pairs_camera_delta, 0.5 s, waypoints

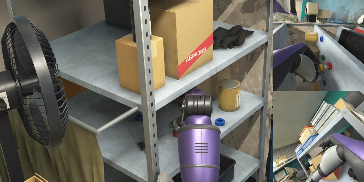R 468 -356 1548, -69 41 -60, -69 -62 37, 168, tips 26 -18 216, 37 182 218, 7 183 219, -22 184 213, -49 181 180. L 172 120 1790, -50 35 79, -69 39 -61, 18, tips 27 -51 217, 27 -113 219, 11 -77 118, -17 -72 105, -38 -71 95. Camera 1040, -8 -88 -47

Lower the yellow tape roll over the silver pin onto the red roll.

R: position x=+0 y=+0 z=+0 | L: position x=+1 y=+4 z=+3 grip=-15 thumb thumb_x=+0 thumb_y=-3 thumb_z=-1 index index_x=+0 index_y=+3 index_z=-1 middle middle_x=+0 middle_y=+0 middle_z=+0 ring ring_x=+0 ring_y=+0 ring_z=+0 little little_x=+1 little_y=+0 little_z=+0
